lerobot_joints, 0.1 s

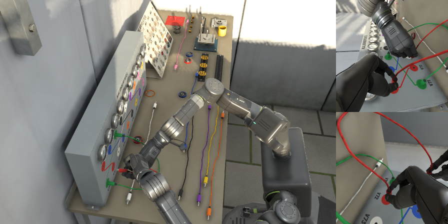R joints 128 14 -95 81 80 -44 -29, 672 82 101, 76 -6 -65, 2 100 -7, 2, tips 17 34 124, 16 58 125, 7 45 63, -10 43 56, -22 42 51. L joints 116 47 -64 84 102 -59 -64, 674 182 197, 76 -9 -64, 0 99 -14, 2, tips 14 -34 125, 17 -59 126, 7 -45 63, -10 -43 56, -22 -42 51. Torso joints 110. Base. Camera 408 823 1182, 12 -70 -71, -99 -16 0
{"right_j1.pos": 128.0, "right_j2.pos": 13.7, "right_j3.pos": -95.2, "right_j4.pos": 81.1, "right_j5.pos": 80.0, "right_j6.pos": -43.9, "right_j7.pos": -28.7, "right_grip.pos": 2, "right_thumb_x.pos": 16.6, "right_thumb_y.pos": 34.5, "right_thumb_z.pos": 124.3, "right_index_x.pos": 15.9, "right_index_y.pos": 57.8, "right_index_z.pos": 124.9, "right_middle_x.pos": 6.8, "right_middle_y.pos": 44.7, "right_middle_z.pos": 62.7, "right_ring_x.pos": -10.5, "right_ring_y.pos": 43.5, "right_ring_z.pos": 55.7, "right_little_x.pos": -22.3, "right_little_y.pos": 42.1, "right_little_z.pos": 51.1, "left_j1.pos": 115.8, "left_j2.pos": 46.8, "left_j3.pos": -63.8, "left_j4.pos": 84.0, "left_j5.pos": 101.8, "left_j6.pos": -58.9, "left_j7.pos": -64.4, "left_grip.pos": 2, "left_thumb_x.pos": 13.8, "left_thumb_y.pos": -34.3, "left_thumb_z.pos": 124.7, "left_index_x.pos": 16.5, "left_index_y.pos": -58.6, "left_index_z.pos": 125.8, "left_middle_x.pos": 6.6, "left_middle_y.pos": -44.7, "left_middle_z.pos": 62.6, "left_ring_x.pos": -9.9, "left_ring_y.pos": -43.3, "left_ring_z.pos": 55.7, "left_little_x.pos": -21.7, "left_little_y.pos": -41.9, "left_little_z.pos": 50.9, "t1.pos": 110.0, "forward.pos": 0.0, "left.pos": 0.0, "turn_left.pos": 0.0}

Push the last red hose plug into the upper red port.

{"right_j1.pos": 124.4, "right_j2.pos": 11.5, "right_j3.pos": -95.5, "right_j4.pos": 75.4, "right_j5.pos": 80.0, "right_j6.pos": -41.1, "right_j7.pos": -33.4, "right_grip.pos": 0, "right_thumb_x.pos": 18.6, "right_thumb_y.pos": 59.5, "right_thumb_z.pos": 114.3, "right_index_x.pos": 19.9, "right_index_y.pos": 35.8, "right_index_z.pos": 114.9, "right_middle_x.pos": 6.8, "right_middle_y.pos": 45.0, "right_middle_z.pos": 63.4, "right_ring_x.pos": -10.7, "right_ring_y.pos": 42.8, "right_ring_z.pos": 56.0, "right_little_x.pos": -21.9, "right_little_y.pos": 42.1, "right_little_z.pos": 51.2, "left_j1.pos": 114.8, "left_j2.pos": 43.1, "left_j3.pos": -64.1, "left_j4.pos": 78.8, "left_j5.pos": 101.2, "left_j6.pos": -58.1, "left_j7.pos": -67.7, "left_grip.pos": 0, "left_thumb_x.pos": 16.2, "left_thumb_y.pos": -49.2, "left_thumb_z.pos": 120.0, "left_index_x.pos": 18.3, "left_index_y.pos": -44.7, "left_index_z.pos": 120.8, "left_middle_x.pos": 6.6, "left_middle_y.pos": -44.8, "left_middle_z.pos": 62.6, "left_ring_x.pos": -10.3, "left_ring_y.pos": -42.8, "left_ring_z.pos": 55.6, "left_little_x.pos": -20.9, "left_little_y.pos": -41.3, "left_little_z.pos": 51.2, "t1.pos": 110.8, "forward.pos": -0.1, "left.pos": -0.2, "turn_left.pos": 0.0}
